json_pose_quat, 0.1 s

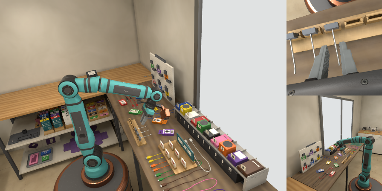R 446 -125 896, -51 4 -86, 7 100 0, 20. Camera 97 -1264 1759, 28 83 -48, 92 -37 -11
{"arm": {"position": [0.446, -0.125, 0.896], "rotation": [0.265, -0.034, -0.964, -0.011], "gripper": 0.020}}

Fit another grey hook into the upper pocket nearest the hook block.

{"arm": {"position": [0.445, -0.127, 0.894], "rotation": [0.264, -0.031, -0.964, -0.009]}}
